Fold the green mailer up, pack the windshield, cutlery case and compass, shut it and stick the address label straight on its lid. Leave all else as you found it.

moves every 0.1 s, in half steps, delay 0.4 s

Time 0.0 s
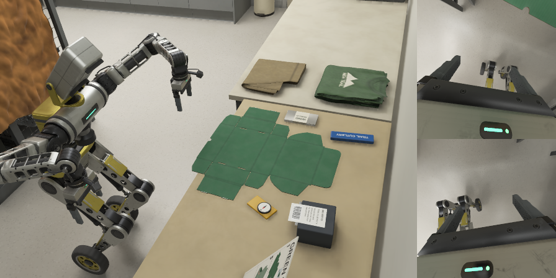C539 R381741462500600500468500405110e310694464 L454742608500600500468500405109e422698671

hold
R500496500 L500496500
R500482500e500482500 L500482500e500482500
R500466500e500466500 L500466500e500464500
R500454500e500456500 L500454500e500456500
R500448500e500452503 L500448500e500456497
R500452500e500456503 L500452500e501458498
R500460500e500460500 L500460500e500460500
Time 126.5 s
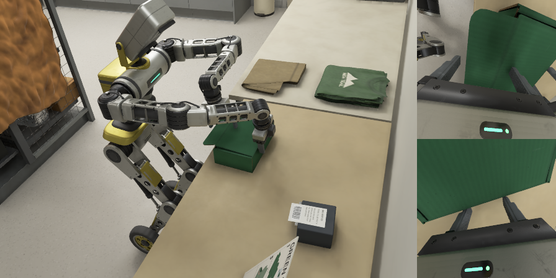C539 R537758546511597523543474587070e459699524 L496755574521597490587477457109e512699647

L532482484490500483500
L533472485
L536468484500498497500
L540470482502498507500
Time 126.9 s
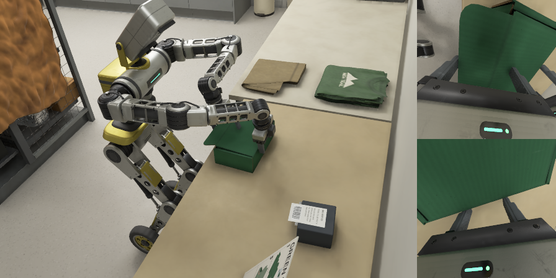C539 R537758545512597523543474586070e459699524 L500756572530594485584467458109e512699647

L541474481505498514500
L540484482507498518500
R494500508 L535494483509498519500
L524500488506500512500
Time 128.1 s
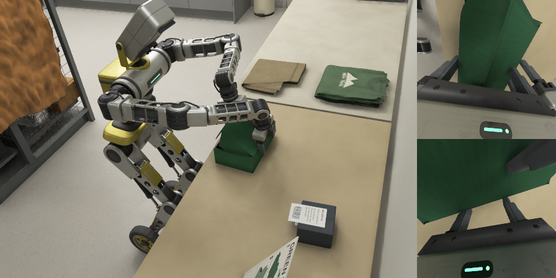C539 R537758545512597523543474586070e459699524 L514747566524596488586473457106e511695643

R501500496 L497524500510500520500
R500490476 L492530504512500524500
R500476453 L487530508513500527512
R488466432 L479524509513498529500
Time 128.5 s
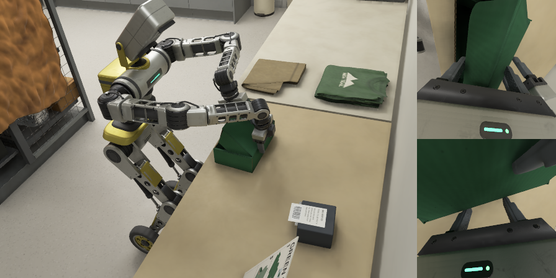C539 R536758546512597523543474587070e459699524 L516745565528595486585469458085e511694644

R473464418500500500474e467472451 L475518511515498531517
R463462411 L476514510515500531500
R458462412 L480514510515502531500
R458464412 L485516507513500527500
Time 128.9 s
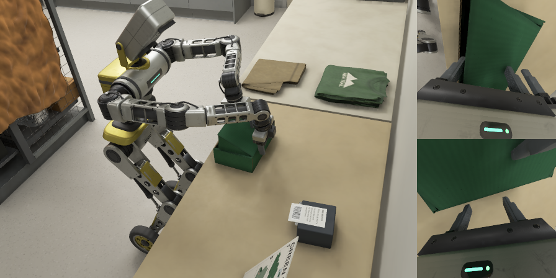C539 R535754537511597523543474587070e457697521 L514749566511599494589487456098e510697641

R462468413496496499500 L493516502509500519500
R481482417475474490500 L494514501
R503496421453448480500 L496506502
R515504422440438476500 L504488508504500505500
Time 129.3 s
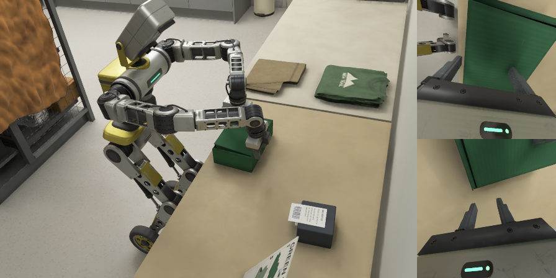C539 R528746520512597523543474586044e450693511 L510751567494600503589507456104e510699638

R516502420437436474500 L515466516
R513502421437436474500 L542458533498500499500
R515502422439436475500 L565464550495500494460
R517502423439436475500 L578478559494500491460
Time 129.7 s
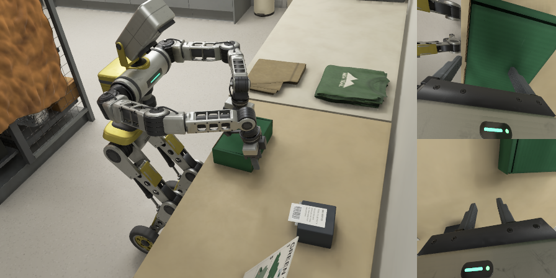C539 R526743500520598499511498599044e442688503 L511751568489599506589513456104e510700637

R515502422439436475500e449504465 L581488559495502489460
R515502422439438475500 L581490559495500486460
R517504423440438474500 L579490558495500486460
R524510426443438476500 L566492548495500489460
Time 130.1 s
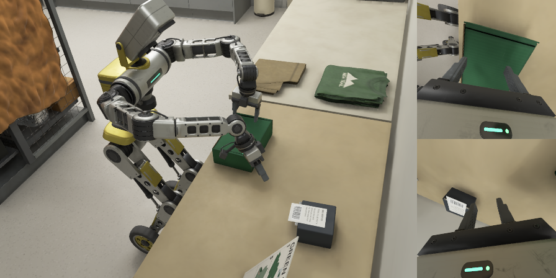C539 R529744483546584472469545584044e432688495 L523744578492600503590508456064e511696646

R529514432448444480500 L550496537498500493500
R533516452468466486500 L527498520498500496500
R533516472 L508500506498500499463
R524508488e528514513
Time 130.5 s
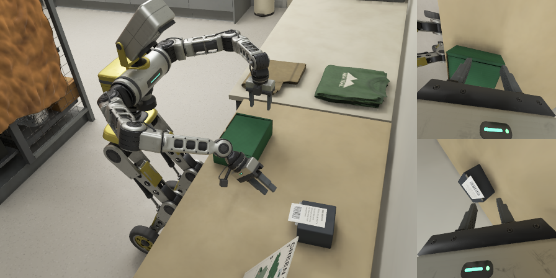C539 R532745468571562467452577542044e424690490 L538742589500600500590499456064e512696655

hold
hold
hold
hold
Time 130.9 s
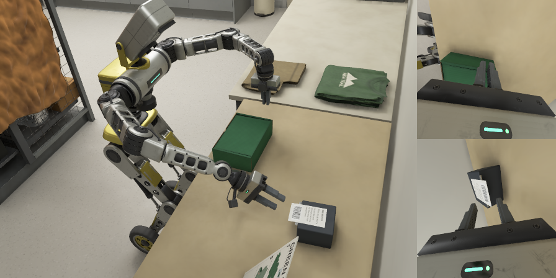C539 R539748459582550472452587516044e427696491 L543742592503600498590497456000e512696659

L500500500
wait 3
R514508495
R527516490498500499500e527532514
R538522485
R540524482
